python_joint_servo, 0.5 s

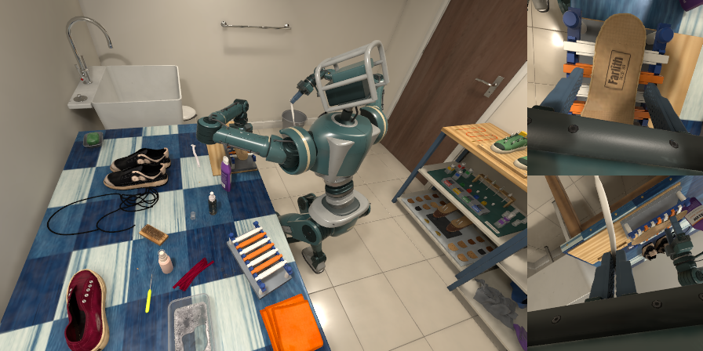R joints 116 52 -113 95 -36 58 -35, 491 -138 966, 4 72 -70, -89 35 30, 5. L joints 103 54 -107 111 104 -94 -145, 381 252 838, -24 9 -97, 35 94 0, 77. Torso joints 265. Base. Camera -470 740 1594, 57 -44 -69, -53 -84 10
right.servo_j([2.028, 0.906, -1.978, 1.658, -0.630, 1.014, -0.603])
right.gripper.move(0.005)
left.servo_j([1.806, 0.934, -1.864, 1.930, 1.811, -1.640, -2.536])
left.gripper.move(0.077)
torso.move(0.265)
base.move(0.000, 0.000, 0.000)

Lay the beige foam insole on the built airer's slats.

right.servo_j([2.092, 0.966, -2.062, 1.597, -0.588, 1.124, -0.271])
right.gripper.move(0.000)
left.servo_j([1.892, 0.925, -1.783, 1.899, 1.911, -1.768, -2.535])
